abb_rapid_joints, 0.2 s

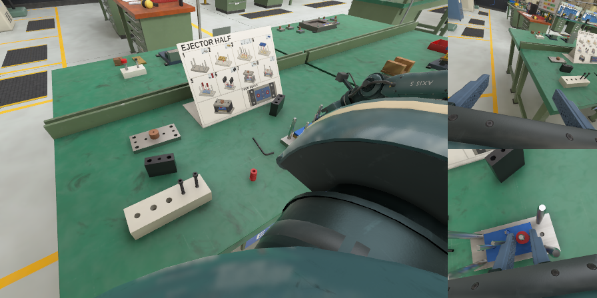R joints 68 120 -100 92 -60 31 -32, 243 -691 71, 52 -13 -84, -24 -97 0, 24. L joints -30 31 76 133 -66 83 -35, 277 391 264, 79 -53 -32, -56 -83 0, 110. Torso joints 387. Base. Head -46 45. Camera 86 -58 498, 49 -51 -71, -72 -70 0
T_ROB_R: MoveAbsJ [68.1,119.8,-100.3,91.7,-59.8,30.8,-31.7], vmax, fine, tool0;
T_ROB_R: g_MoveTo 24.5;
T_ROB_L: MoveAbsJ [-30.2,30.6,75.9,133.1,-66.4,82.8,-35.1], vmax, fine, tool0;
T_ROB_L: g_MoveTo 110.0;
Set_torso [387.3];
Set_base [0.0,0.0,0.0];
Set_head [-45.7,45.1];

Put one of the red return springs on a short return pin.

T_ROB_R: MoveAbsJ [68.0,119.7,-100.3,91.7,-59.8,30.8,-31.6], vmax, fine, tool0;
T_ROB_R: g_MoveTo 33.4;
Set_base [-0.2,-0.1,0.0];
